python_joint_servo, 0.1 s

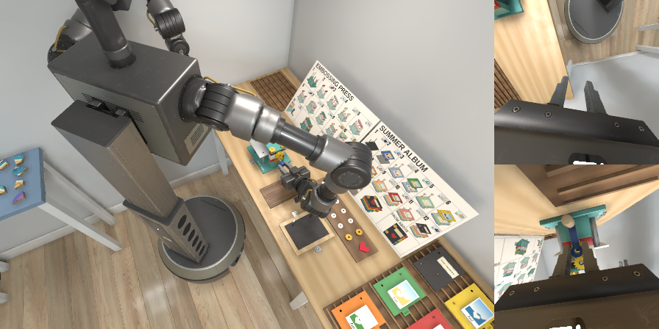R joints 27 77 -124 98 54 30 50, 255 -407 79, 58 72 -37, -78 63 0, 21. L joints 115 1 -113 134 -56 3 -115, 330 59 277, 0 0 -100, -44 90 0, 32. Torso joints 854. Base. Camera -341 -548 1027, 48 26 -84, 42 -91 -4
right.servo_j([0.480, 1.344, -2.160, 1.707, 0.950, 0.528, 0.868])
right.gripper.move(0.021)
left.servo_j([2.011, 0.016, -1.980, 2.340, -0.985, 0.060, -2.004])
left.gripper.move(0.032)
torso.move(0.854)
base.move(0.000, 0.000, 0.000)

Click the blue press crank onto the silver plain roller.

right.servo_j([0.494, 1.340, -2.156, 1.729, 0.924, 0.508, 0.852])
right.gripper.move(0.000)
